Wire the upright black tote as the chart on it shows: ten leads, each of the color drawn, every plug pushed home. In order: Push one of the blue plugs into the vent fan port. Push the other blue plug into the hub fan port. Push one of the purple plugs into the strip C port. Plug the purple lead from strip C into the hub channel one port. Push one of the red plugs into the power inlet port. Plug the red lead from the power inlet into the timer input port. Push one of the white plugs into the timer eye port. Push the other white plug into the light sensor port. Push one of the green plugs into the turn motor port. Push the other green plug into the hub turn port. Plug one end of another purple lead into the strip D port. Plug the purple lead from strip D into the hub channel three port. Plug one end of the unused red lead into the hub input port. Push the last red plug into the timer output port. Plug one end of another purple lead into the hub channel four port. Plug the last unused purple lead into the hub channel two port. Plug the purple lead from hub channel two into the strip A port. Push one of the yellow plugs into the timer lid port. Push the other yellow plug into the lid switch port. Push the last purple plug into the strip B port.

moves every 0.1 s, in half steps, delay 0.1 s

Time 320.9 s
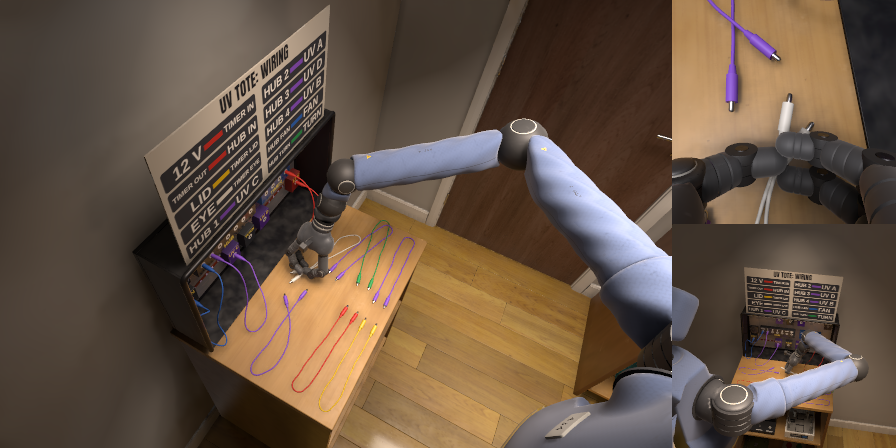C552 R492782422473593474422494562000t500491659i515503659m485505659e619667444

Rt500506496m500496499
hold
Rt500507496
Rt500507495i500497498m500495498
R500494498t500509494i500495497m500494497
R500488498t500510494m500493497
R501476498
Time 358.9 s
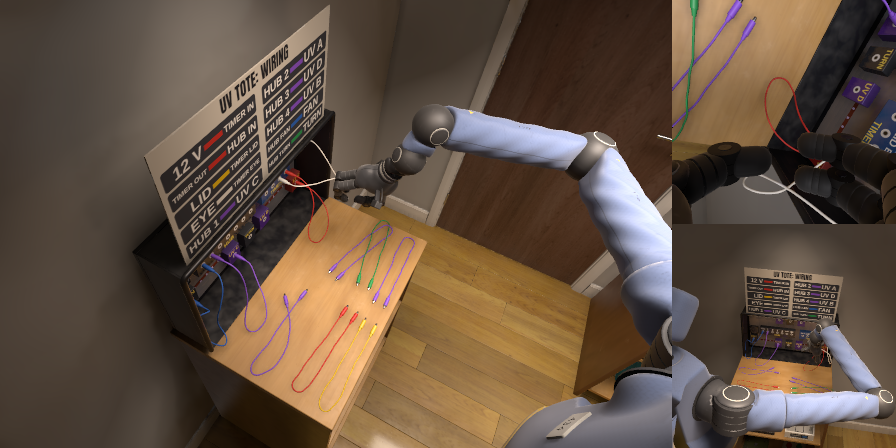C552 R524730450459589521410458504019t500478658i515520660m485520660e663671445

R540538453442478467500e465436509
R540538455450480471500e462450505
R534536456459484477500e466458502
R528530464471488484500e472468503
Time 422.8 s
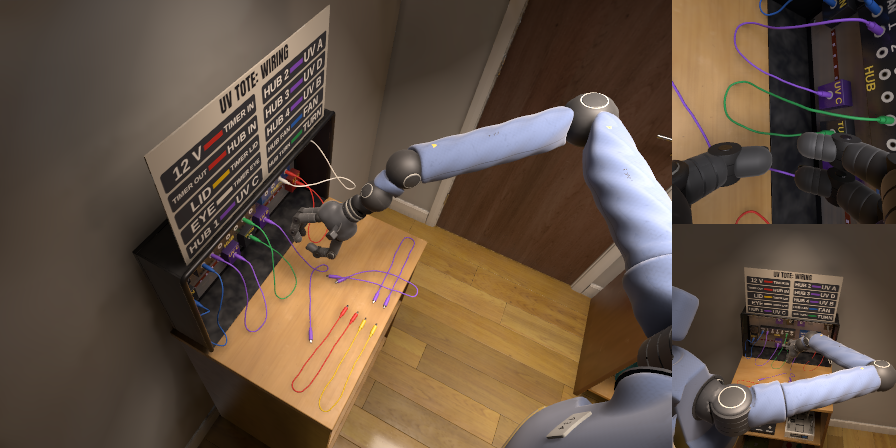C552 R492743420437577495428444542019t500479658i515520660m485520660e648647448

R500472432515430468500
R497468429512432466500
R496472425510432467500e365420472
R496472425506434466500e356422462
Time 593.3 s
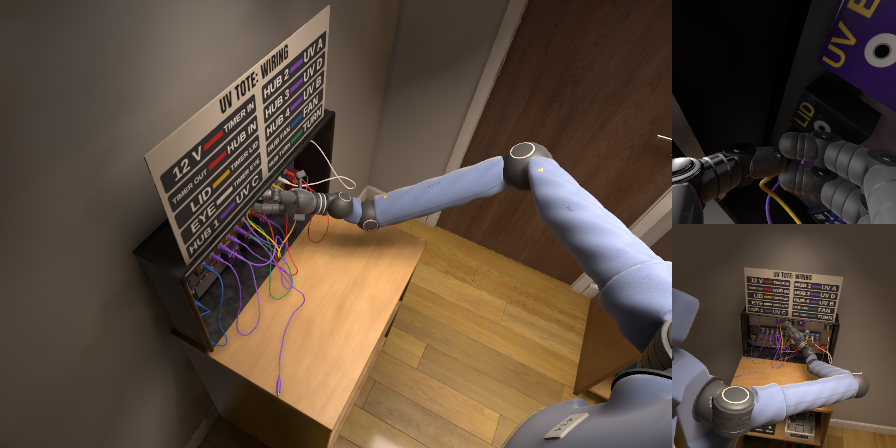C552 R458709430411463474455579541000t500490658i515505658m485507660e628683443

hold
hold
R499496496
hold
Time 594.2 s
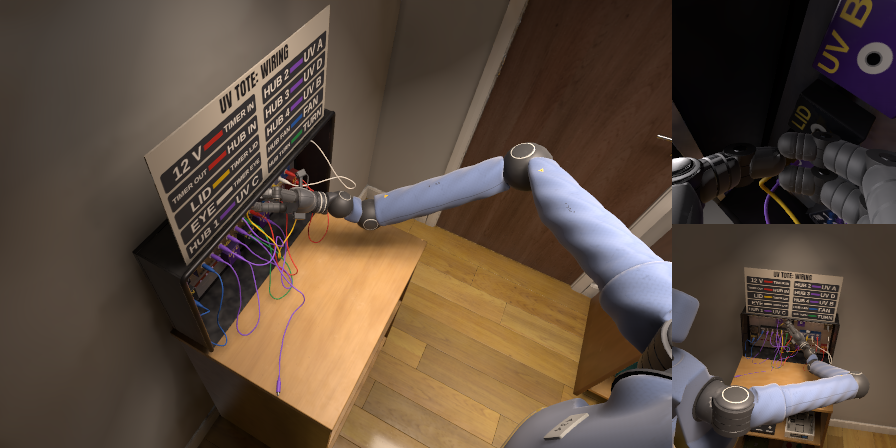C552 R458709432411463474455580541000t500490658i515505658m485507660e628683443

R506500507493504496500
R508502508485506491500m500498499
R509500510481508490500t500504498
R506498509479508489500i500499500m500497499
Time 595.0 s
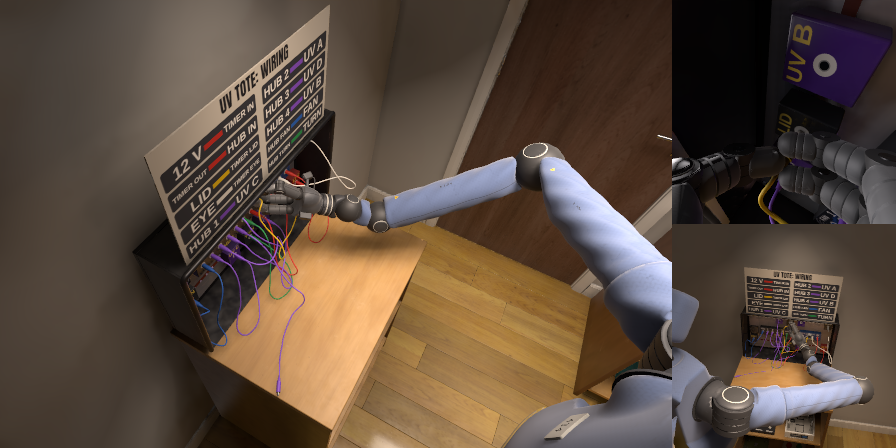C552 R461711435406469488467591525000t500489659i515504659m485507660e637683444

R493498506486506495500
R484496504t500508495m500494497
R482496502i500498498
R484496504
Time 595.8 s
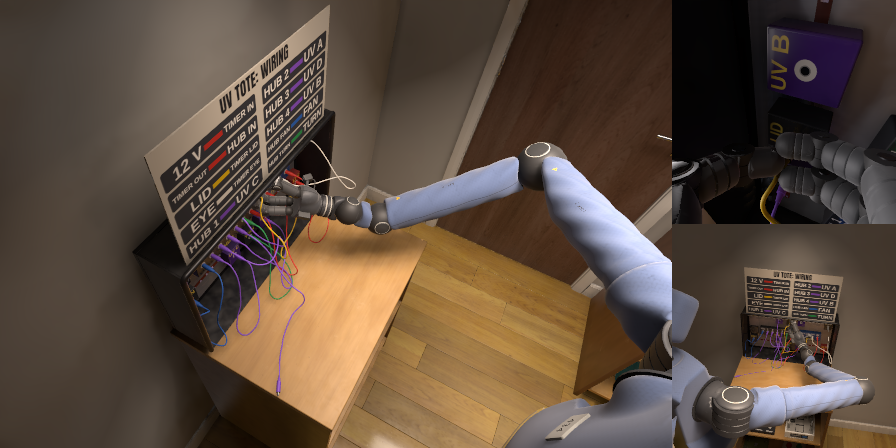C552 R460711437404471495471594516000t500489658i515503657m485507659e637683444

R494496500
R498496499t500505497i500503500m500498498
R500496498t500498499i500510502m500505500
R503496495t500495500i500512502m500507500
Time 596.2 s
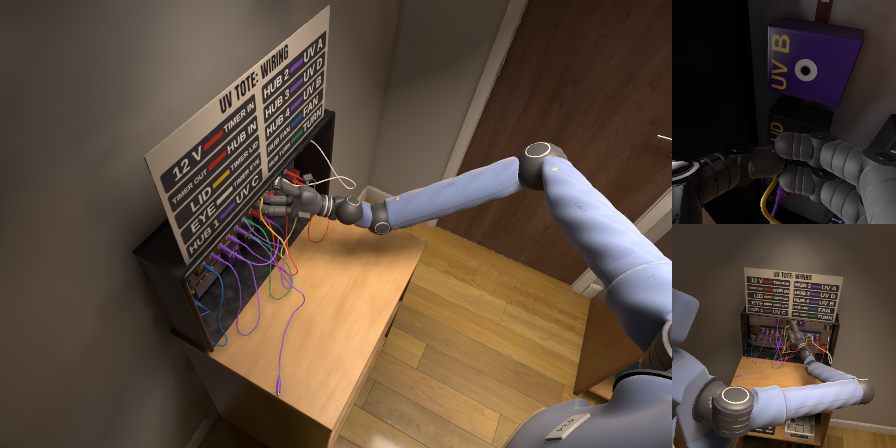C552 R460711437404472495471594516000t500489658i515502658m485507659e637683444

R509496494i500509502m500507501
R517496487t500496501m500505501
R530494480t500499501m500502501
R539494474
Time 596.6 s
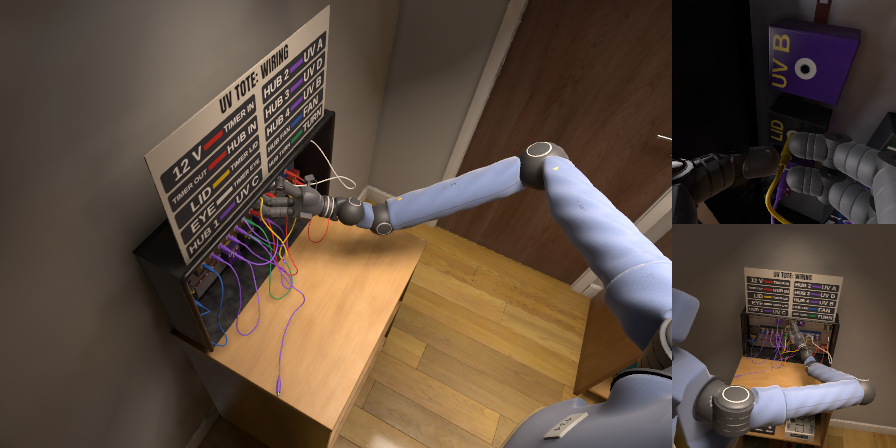C552 R461711436404472496471594516007t500484658i515513660m485514660e639683444

R547496472
R549498471m500499500e537494501
R532498480500498500500
hold
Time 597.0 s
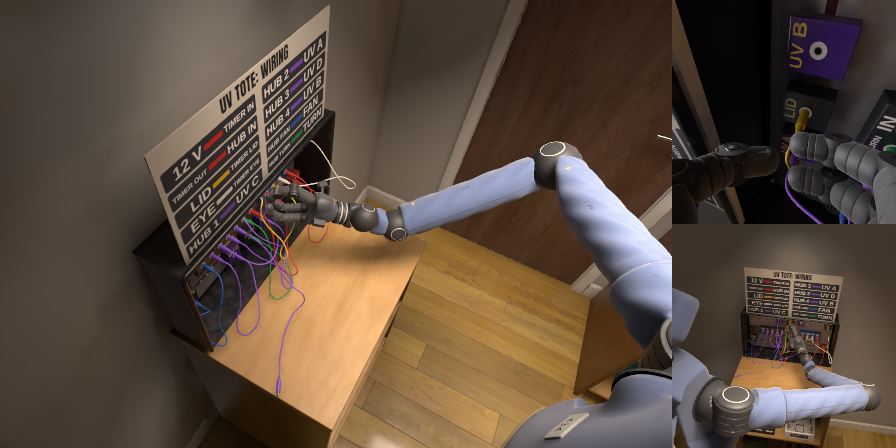C552 R471711431404472496472595516008t500484659i515514660m485515660e648681444

hold
hold
R521496486t500496499i500504500m500504500
R547494474498498500500t500494499i500506500m500506500
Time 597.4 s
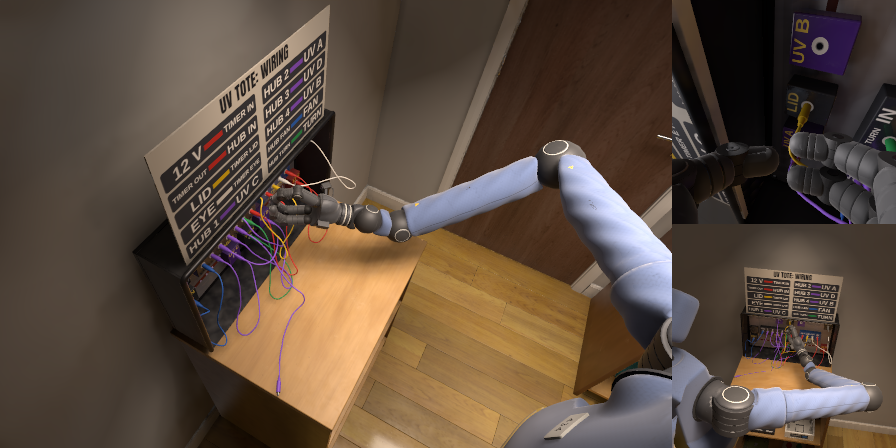C552 R472711430404472495472595516007t500484659i515514660m485514660e648681444

R567494463488492495500t500495500
R574492457476482487500e578468499
R574492459462472479500e584452498
R566496459452466471500e585446495
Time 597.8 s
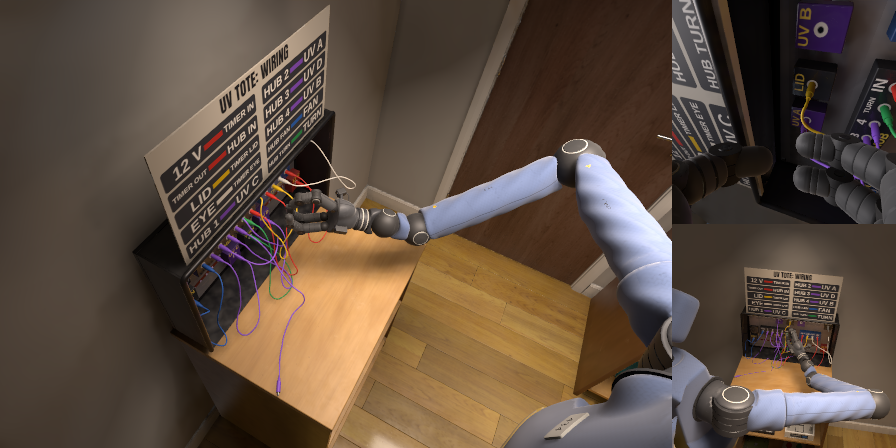C552 R485710424403475492475597505018t500479659i515519660m485519660e662678444

R555502455446464464500e575446494
R542508452443466461500e552452495
R527514450444470456500
R516518449442472450500
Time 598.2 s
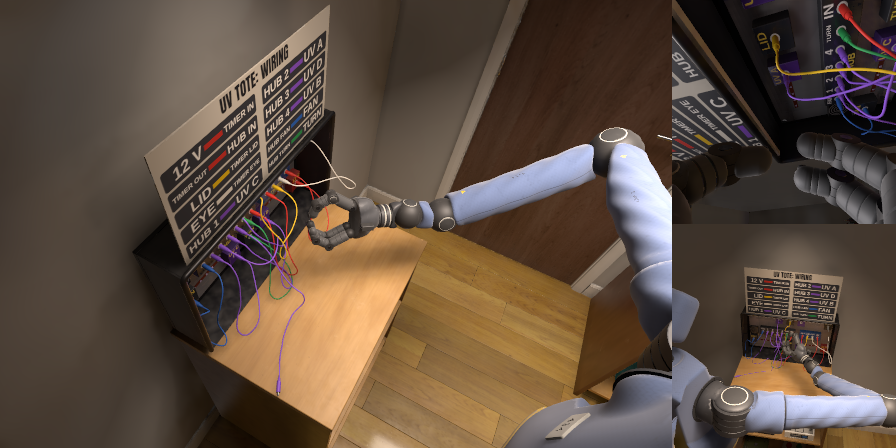C552 R497711414403492475501593464019t500478659i515520660m485520660e676667443

R506518451446478448500
R502520452447482443500e487460505
R501518452448486441500e475454508
R499518455450490438500
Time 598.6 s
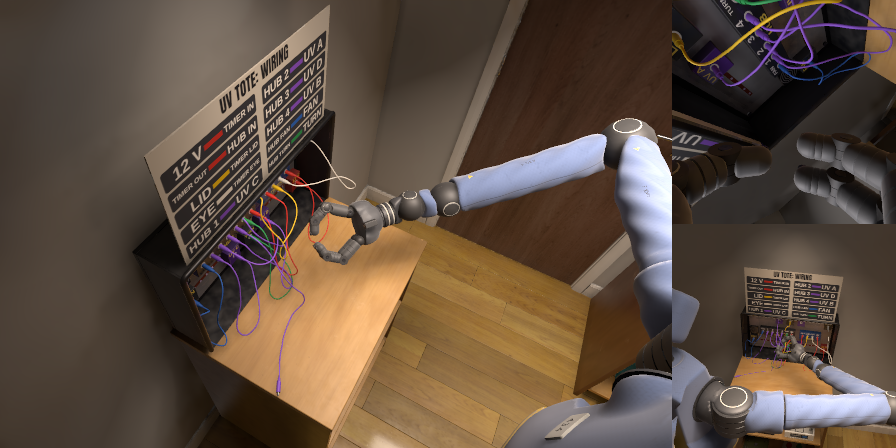C552 R499717403410512459539564433019t500479659i515520660m485520660e678660443

R499520453453494435500
R499518453456498433500
R499516455460504432500e449458511
R499516455462508431500e438452509
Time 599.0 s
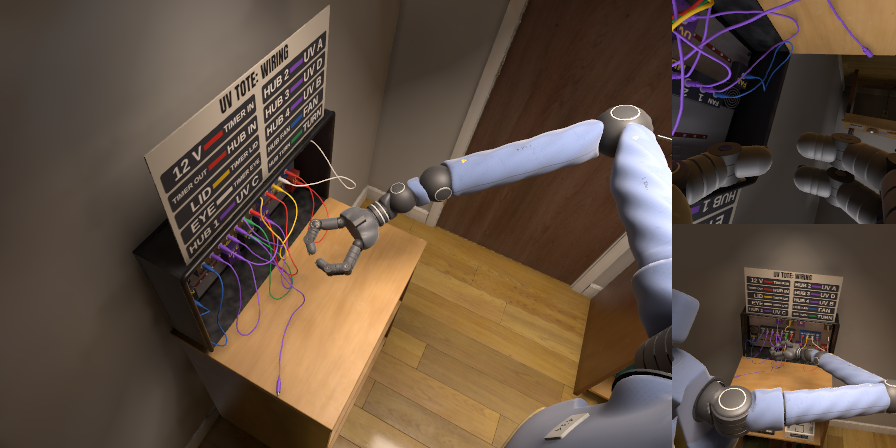C552 R500721395420531448559519421019t500479659i515520660m485520660e670653445

R499518453466514430500
R496520451470518429500
R496518451476520428500
R498518451478524427500e410456502
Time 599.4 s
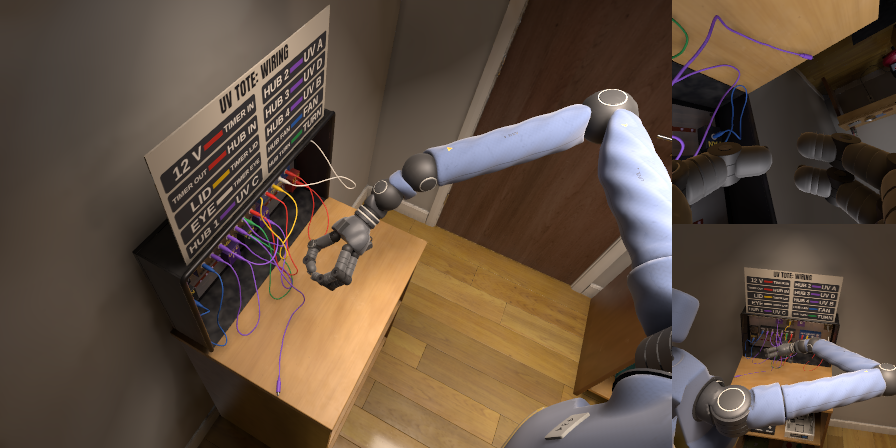C552 R500727384439554442545463419019t500478659i515520660m485520660e657645447

R498516451482530428500
R496520450486534429500
R491520449491536432500
R485520446496538433500e381466484
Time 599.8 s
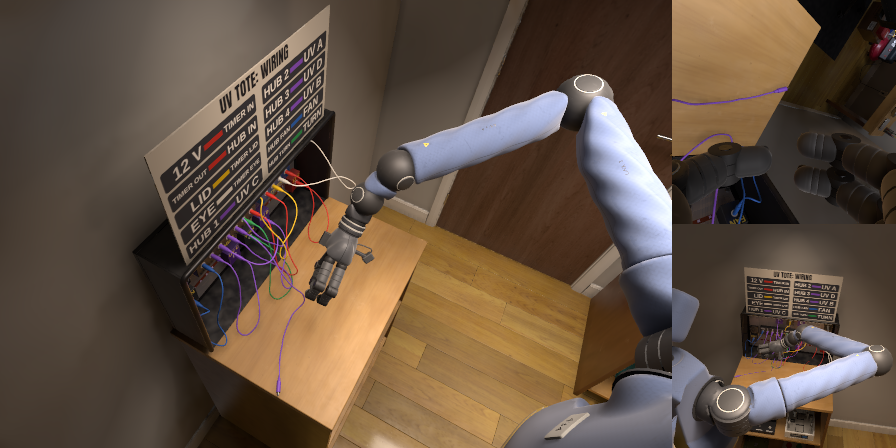C552 R500732374460572443500438422019t500478659i515520660m485520660e638637447

R474520447500542434500e369468477
R465518449502544435500e360470467
R453516452507546438500
R445514454511548444500
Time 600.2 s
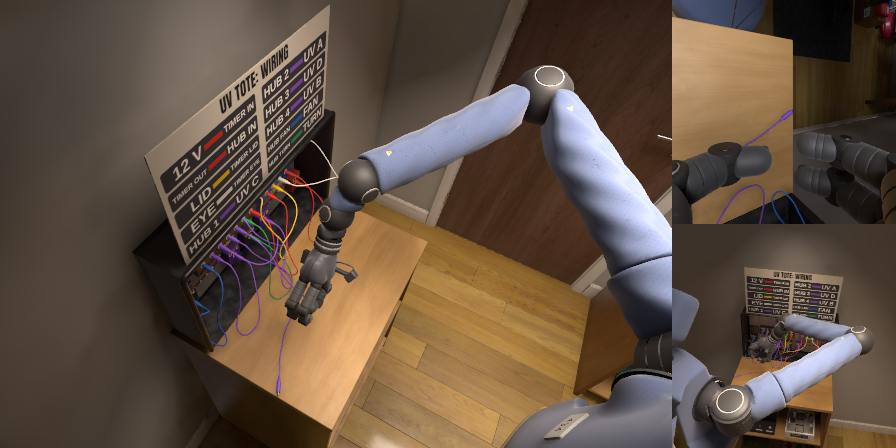C552 R496737364481584450448448432019t500478659i515520660m485520660e611631442

R442512457513544452500
R443510463513538460500
R453508470511530470500e401492449
R468506477510520481500
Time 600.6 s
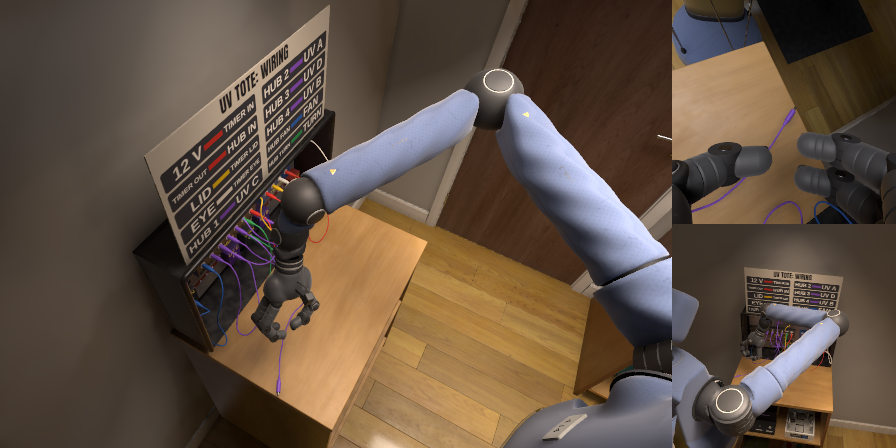C552 R484741356500591459415478452019t500479659i515520660m485520660e582628431

R484502487506510490500
hold
hold
hold
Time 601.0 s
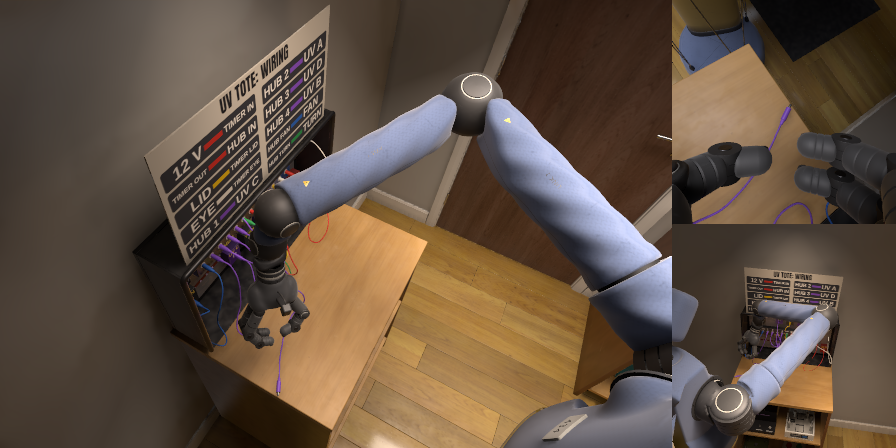C552 R480742353505593463409489460019t500478659i515520660m485520660e573627425

R499520488500502500500
R500548475500504500500
R503582464500512502500e491568504
R506602457500518502500e493582506
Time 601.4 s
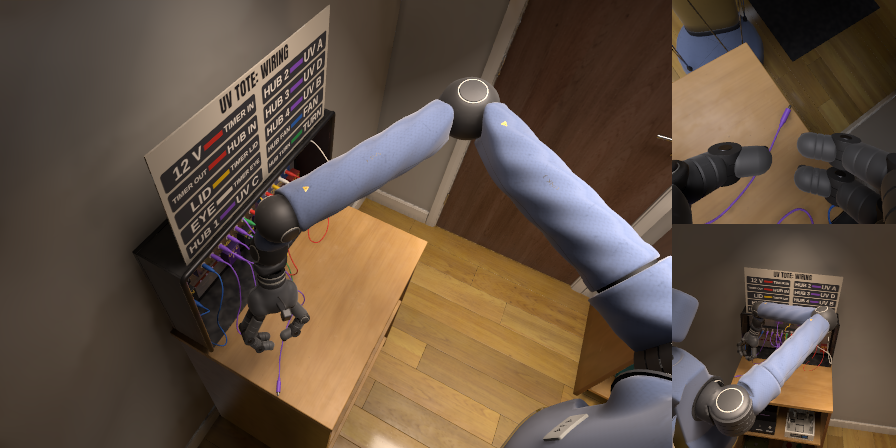C552 R480747351505593463409489461019t500479659i515520660m485520660e571631425

R509616452500518502500e490592502
R507612453500514502500e487592497
R505586462500508502500e488572495
R504554476500504502500e493540496
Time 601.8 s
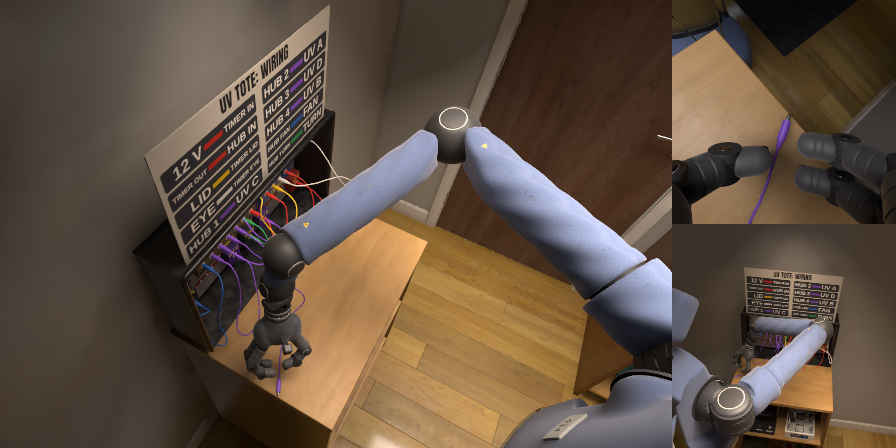C552 R481771342500593462405489472019t500479659i515520660m485520660e568649425

R503524487e498518499
Re502510501
R501500498
hold
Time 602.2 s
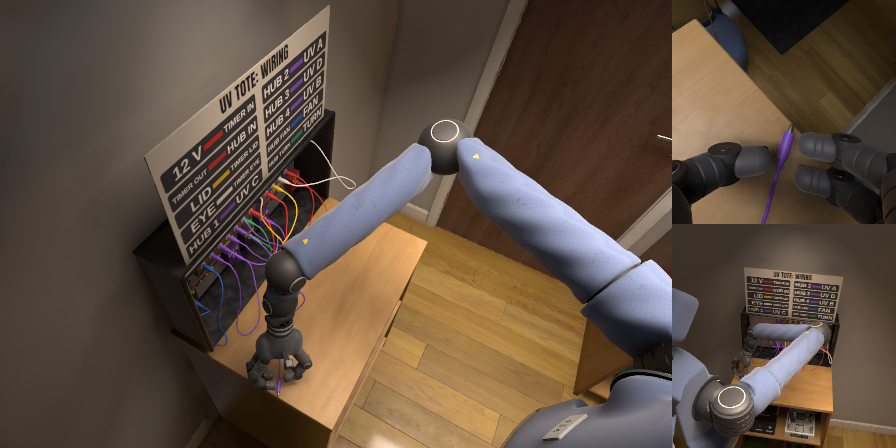C552 R482778339499593463404488474019t500479659i515520660m485520660e567654424

hold
hold
R500500498
R500504500
R499508502500502498500
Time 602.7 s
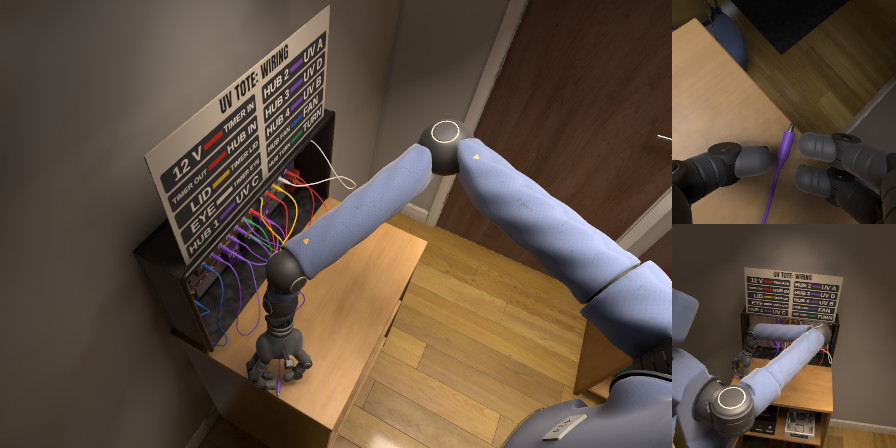C552 R482778339498593462404488474019t500479659i515520660m485520660e568654425

R498510500
R500508498
R501508498
R501508498
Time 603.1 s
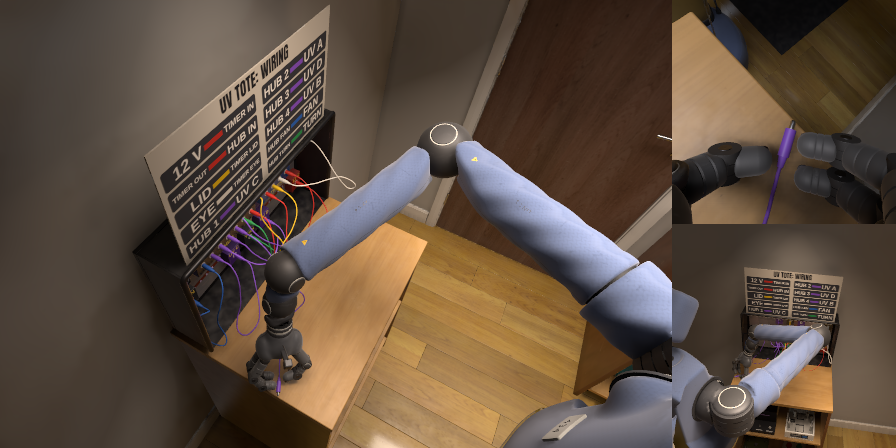C552 R482780340499593462404489475019t500479659i515520660m485520660e567656424

R500508498
R500508498
R500508498
R500498498m500501501
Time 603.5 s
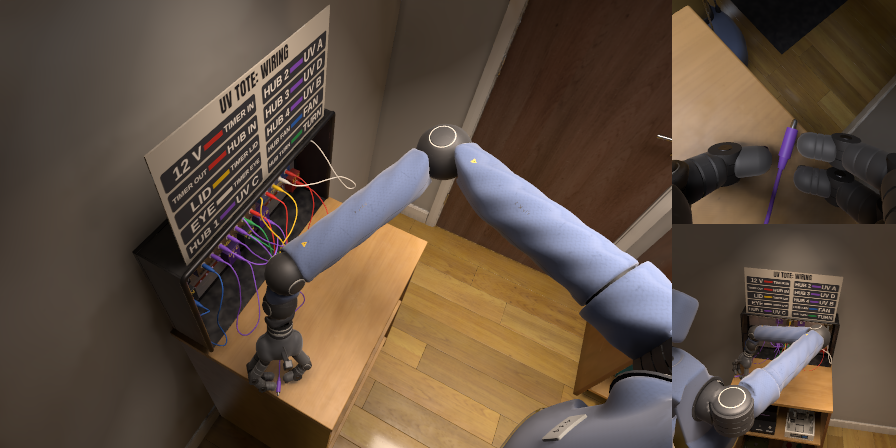C552 R482782340499593462404488475019t500479659i515520660m485519659e567658424

R501496498
hold
hold
hold
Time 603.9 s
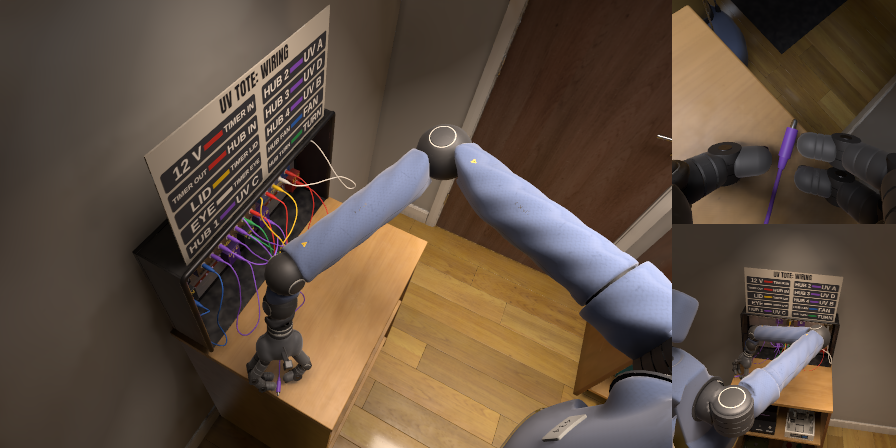C552 R482782340499593462404488475019t500478659i515520660m485520660e567658424

hold
Rt500505500i500496500m500497501
Ri500495500m500496501
Rt500505500i500495500m500495500
Rt500504500i500495500m500495500
Rt500503500i500495500m500495500
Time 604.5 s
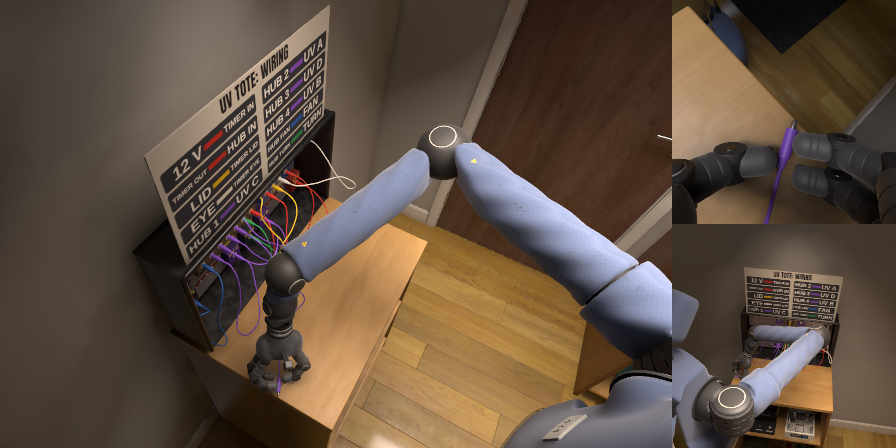C552 R482782340499593462404488475011t500483659i515516660m485517660e567657424

Rt500503500i500495500m500495500
Rt500504499i500495500m500495500
Rt500499499i500495500m500495500
Rt500499499m500495500
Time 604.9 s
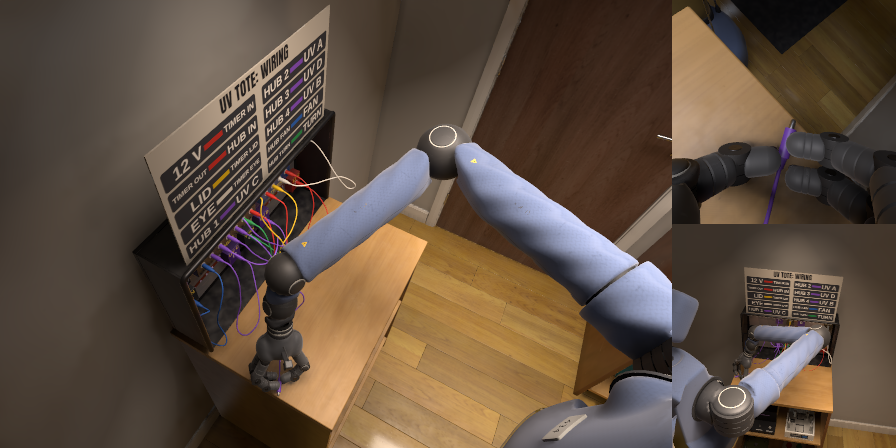C552 R482782340499593462404488475002t500486659i515510660m485511660e567657424

Rt500502499i500500499m500500499
Rt500507497i500499498m500498498
Rt500511495i500496497m500495497
Rt500508496i500496498m500495498
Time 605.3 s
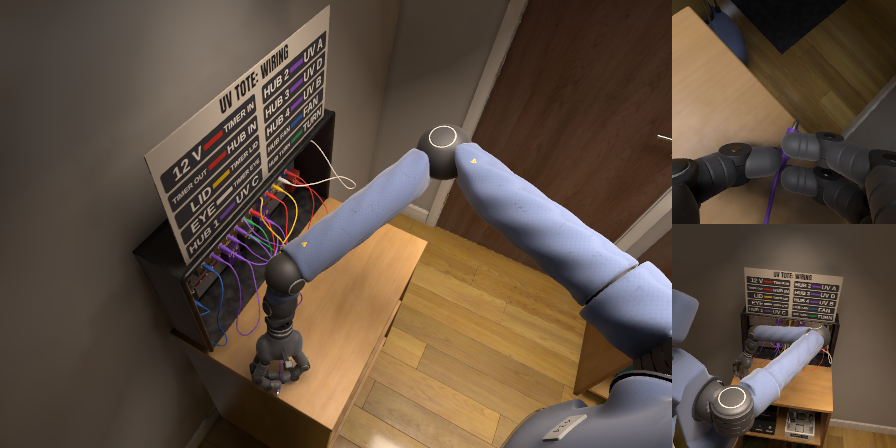C552 R482782340499593462404489475000t500488658i515507659m485509659e567658424

Rt500503498i500498500m500497499
Rt500502499i500500501m500497500
R500500498
hold
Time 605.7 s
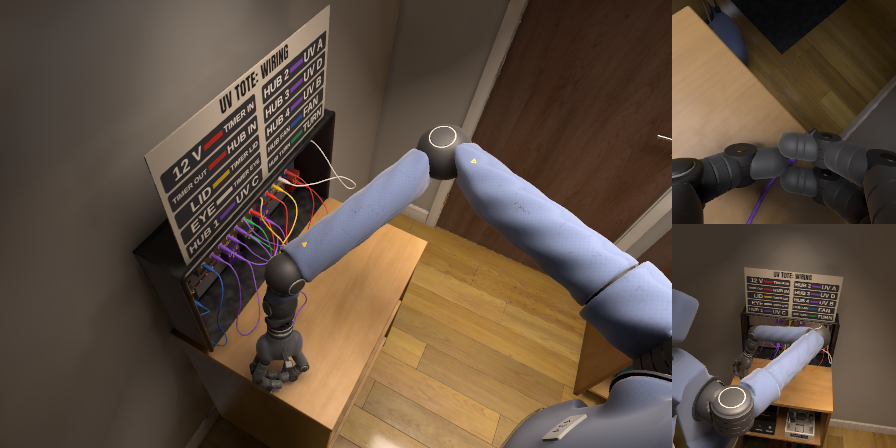C552 R482782340499593462404489475000t500491657i515505658m485508659e567658424

Rt500503498i500499499m500497499
Rt500504498i500498499m500496499
Rt500505497i500497499m500495498
Rt500506497i500496499
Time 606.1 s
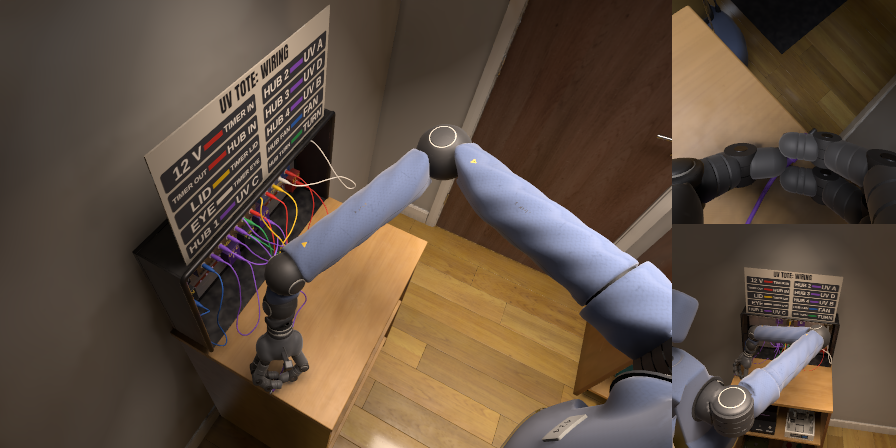C552 R482782340499593462404488475000t500491657i515505658m485508659e567658424

Rt500507495i500496498m500494497
Rt500508495i500495498m500493497
hold
Rt500508495
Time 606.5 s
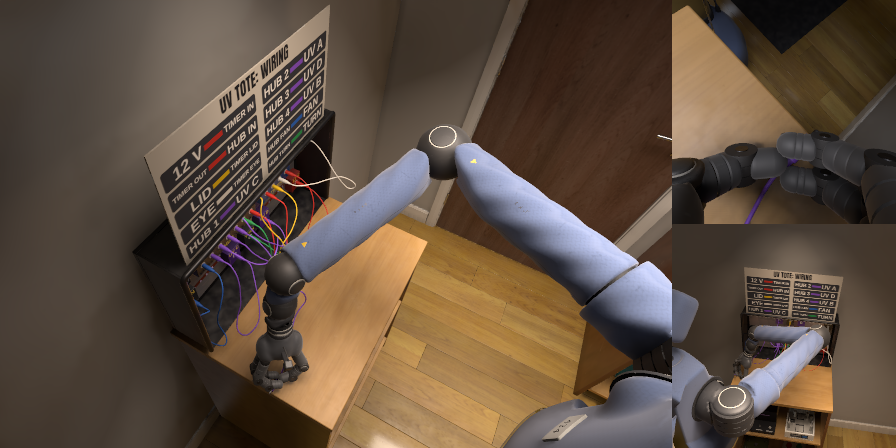C552 R482782340499593462404488475000t500491657i515503658m485508659e567658424

Rt500507496i500497499
Rt500505498i500499500m500495499
R501498498t500502499i500501501m500497500
R501492498
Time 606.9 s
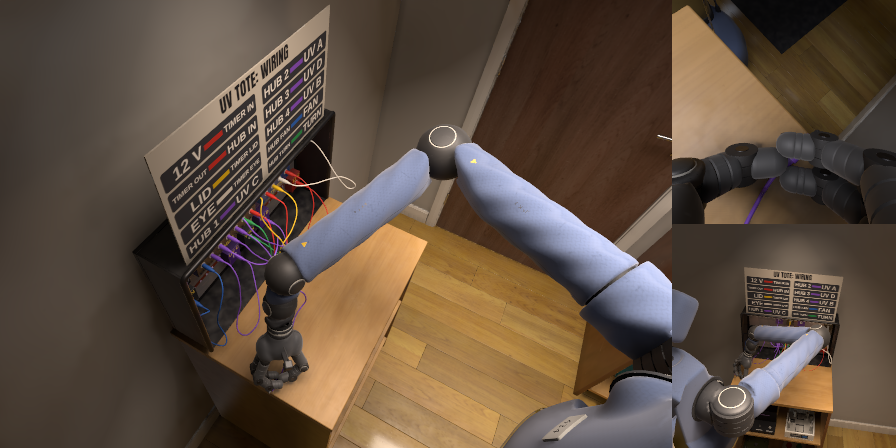C552 R482782340499593462404488475000t500491658i515503658m485508659e567658424

R501484498
R500472498
R499462496t500503498
R499456496t500504498i500499499m500496499
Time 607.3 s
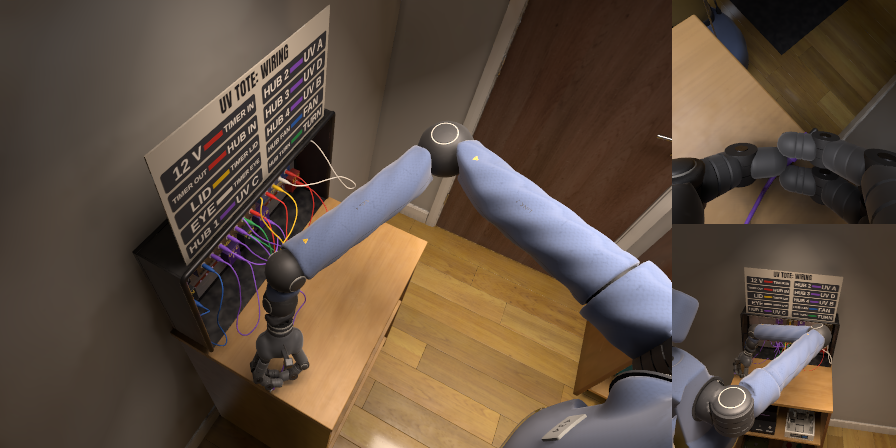C552 R482779340499593462404488475000t500491658i515504659m485507660e568656425

R500456498
R500470498
Re498488499
hold
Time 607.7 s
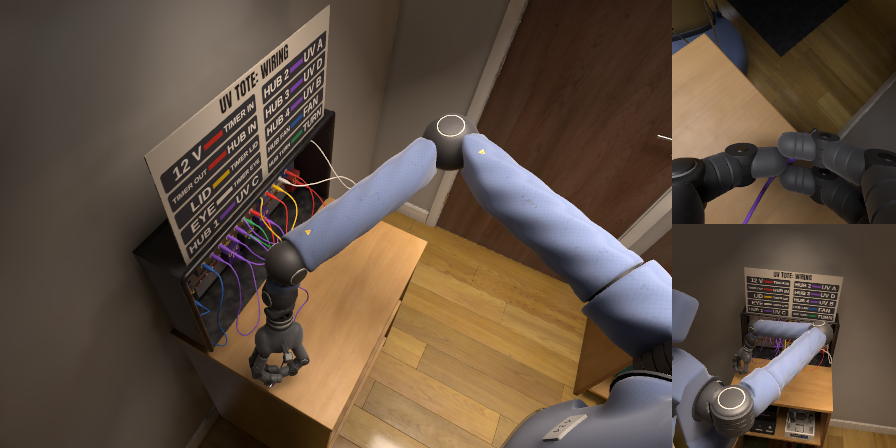C552 R482771340499593462404488475000t500491659i515504659m485507660e569652426

hold
hold
hold
hold
R501500498
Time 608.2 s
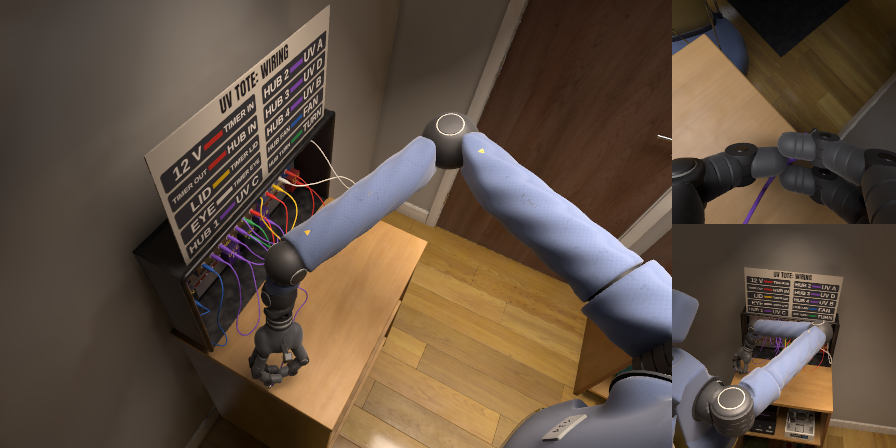C552 R482771340499593462404488475000t500491659i515504659m485507660e569650425

hold
hold
hold
R501474498501496504500
R501450498498492509500
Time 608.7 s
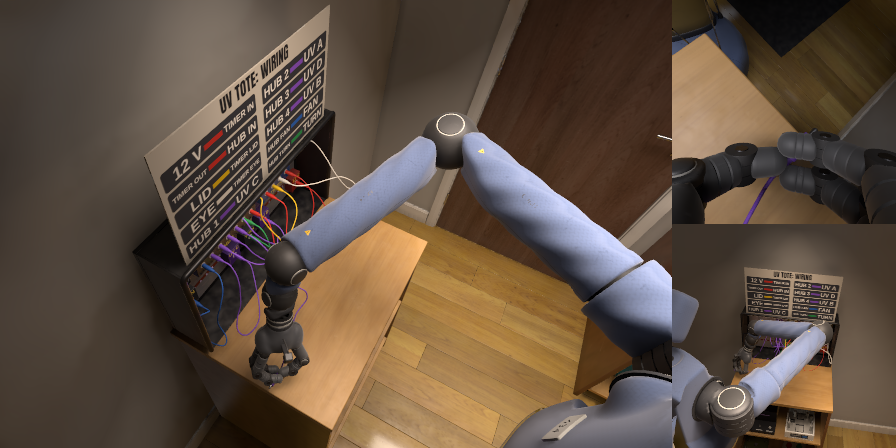C552 R482771340499593462404488475000t500491659i515504659m485507660e569651425

R503432503493480522500
R509428510488466536500t500503498m500497499
R518434531489458546500e606482552
R524444546491454554500i500499500e628490559
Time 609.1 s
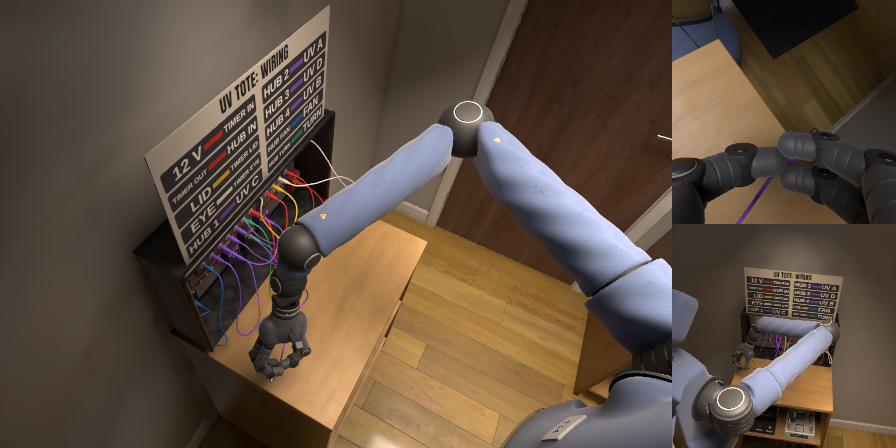C552 R482759341490590458412472462000t500491659i515504659m485507660e579645431

R526458555494454559500e640506556
R527470559497454563500
R527478559504458565500
R527480557509460568500
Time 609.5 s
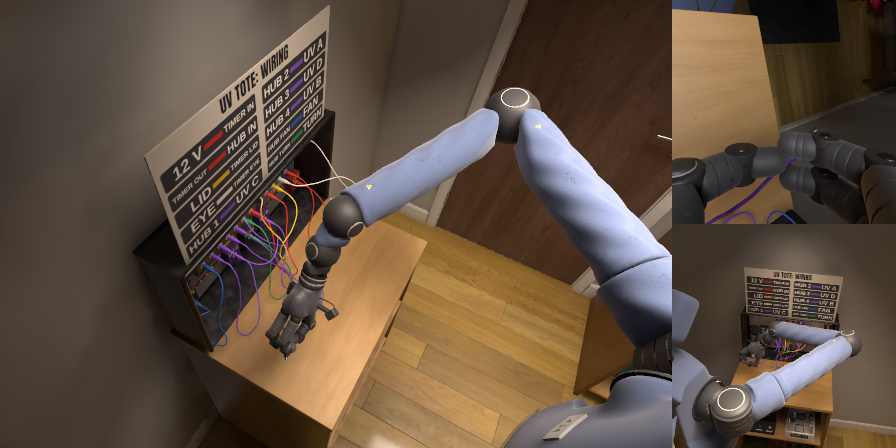C552 R487749352470580448448440439000t500491659i515504659m485507660e606645442

R526480553513462569500e631534523
R525482549517466568500e621532515
R525482549521470569500e616534510
R524484548525472568500
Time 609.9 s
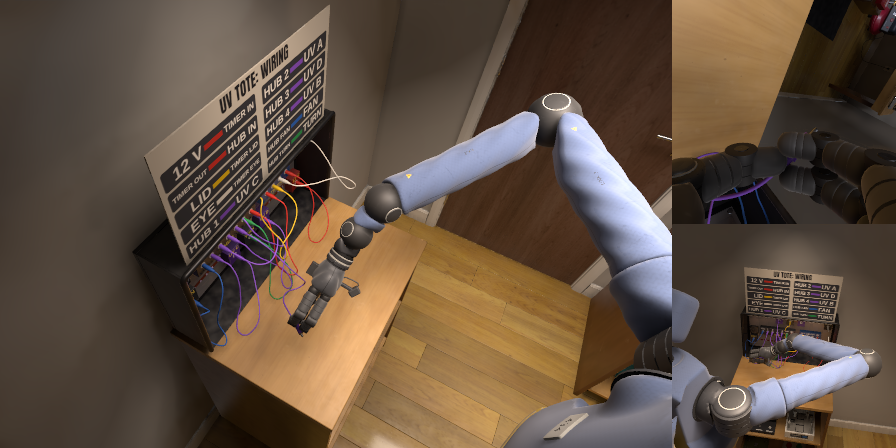C552 R492744365449565444501435424000t500491659i515504659m485507660e633651447

R524482548531476568500
R524482546533478568500e598538494
R523484544537482567500e584534491
R521484544541486566500e576532489
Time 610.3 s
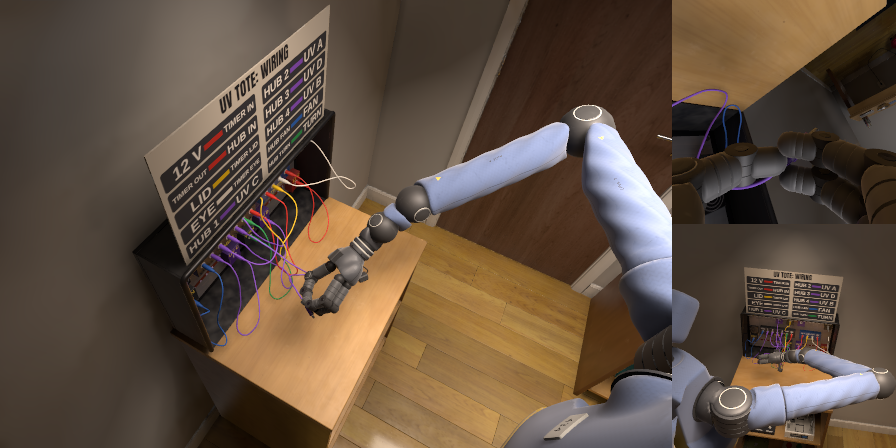C552 R497740376431547445543464417000t500491659i515504659m485507660e655657447

R521484544543488566500e573536488
R521484544545490565500e565534488
R521486544548494562500e557530488
R521484544550498562500e546534486
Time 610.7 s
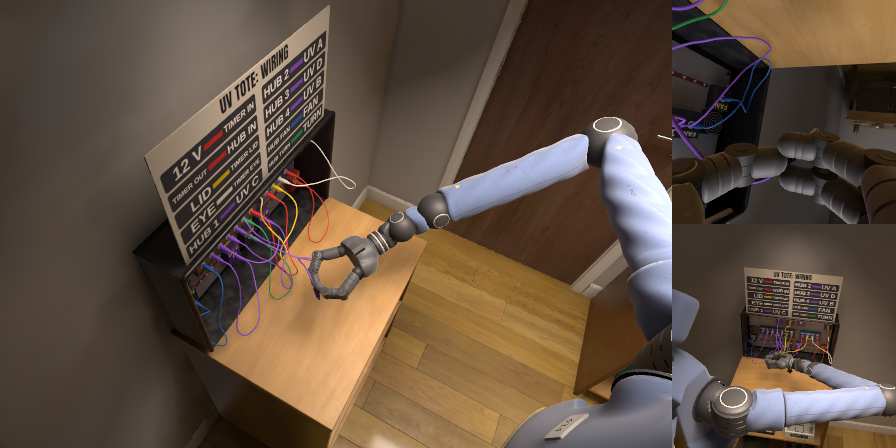C552 R502736386418528450556516419000t500491659i515504659m485507660e670663445

R522484546552502561500e544534487
R522484546554504559500e534534487
R520482547555508556500e526530489
R520484547557510554500
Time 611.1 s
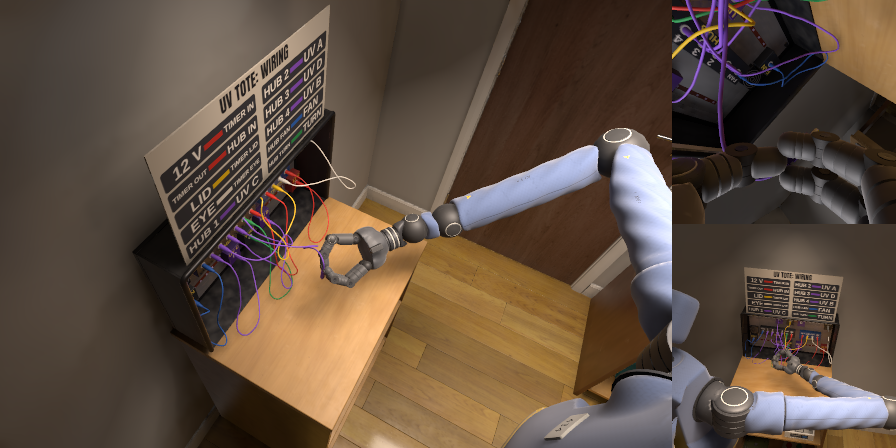C552 R506732397410509457537567436000t500491659i515504659m485507660e679668442

R520482549557512554500
R523480550558514551500
R523480552558518550500e505526495
R521480552555518546500
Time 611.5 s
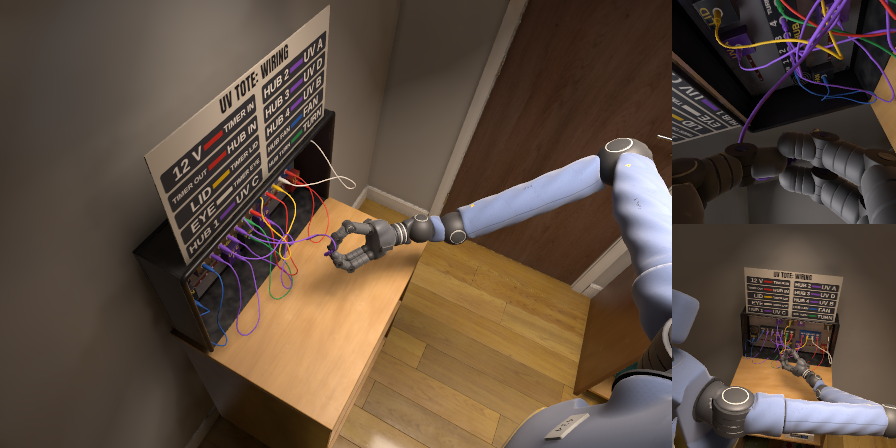C552 R511728408407490465501596471000t500491659i515504659m485507660e683674440

R515482544545516538500
R507484535534514529500
R504484532529512524500
R503484530528512522500
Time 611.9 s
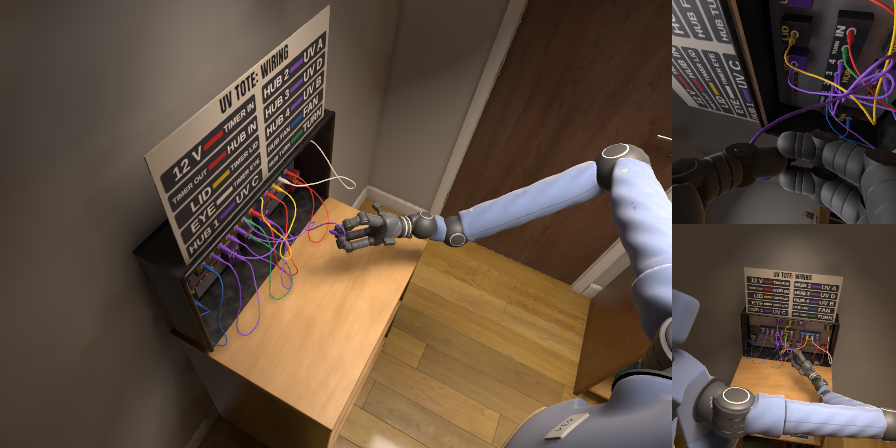C552 R515725418408477469475597503000t500491659i515504659m485507660e683677440

R493484529528514520500
R478484526526514520500e465516507
R470482528526512520500
R464480528525512518500
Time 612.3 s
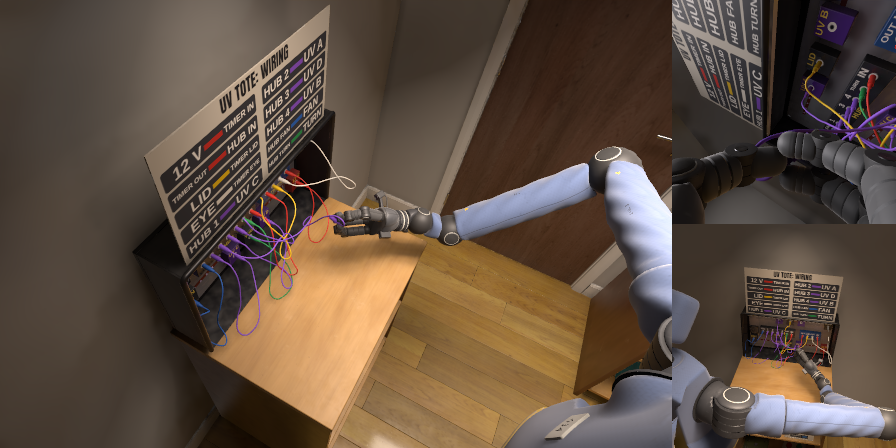C552 R514721426409468473461587529000t500491659i515504659m485507660e679680440

R434476533517510512500
R402468537508506508500
R382466540e398516511
R380466538e397508509
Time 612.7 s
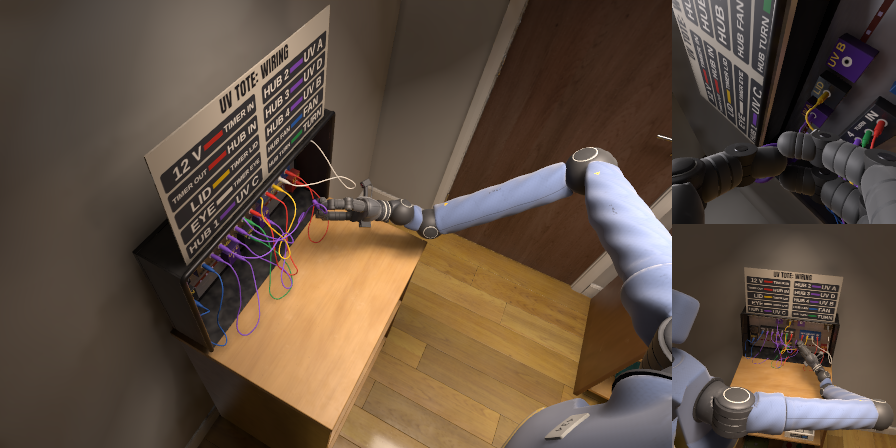C552 R500716434411463473454578542000t500491659i515504659m485507660e665684442

R389464536e404506505
R406470530500502498500
R430474524
R452482514
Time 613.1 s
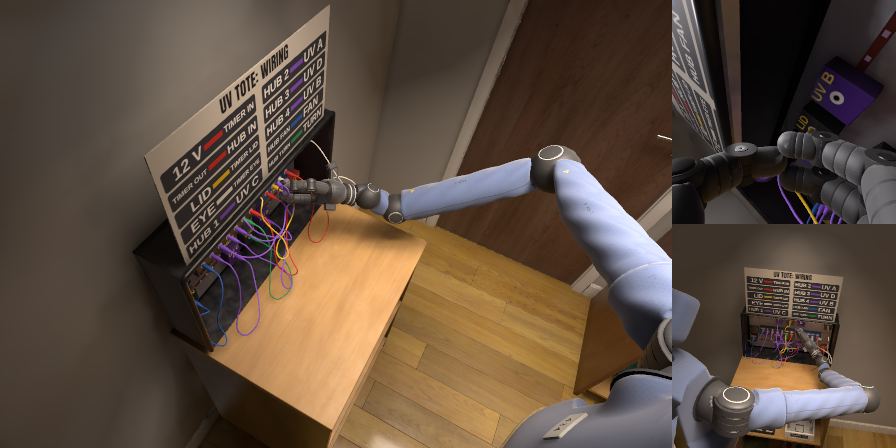C552 R476710443411462473454578543000t500491659i515504659m485507660e645685444

R475490506
hold
hold
hold
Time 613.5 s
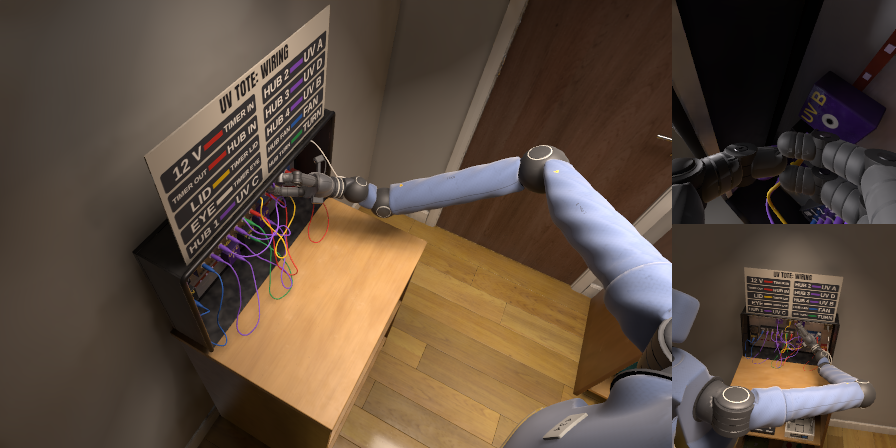C552 R470709445411463474454578543000t500491659i515504659m485507660e640685444

hold
hold
R499496496
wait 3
R498498499
